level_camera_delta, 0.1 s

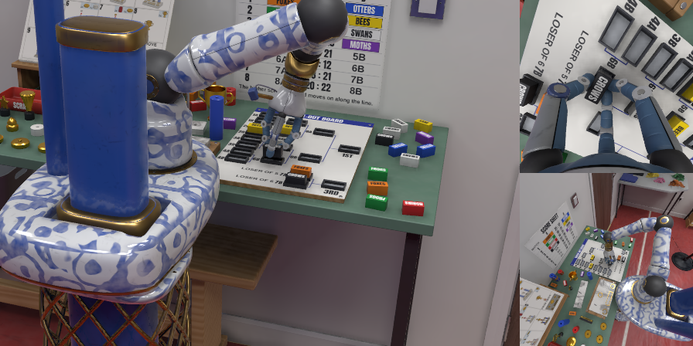R 63 718 1669, -25 96 -7, 22 13 97, 17, tips 0 -29 151, 9 5 147, -8 6 147. Base. Camera 764, 2 43 90, 100 -4 0

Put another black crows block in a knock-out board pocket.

R495497482502499498485t500505498i498495498m501498499 B500500500
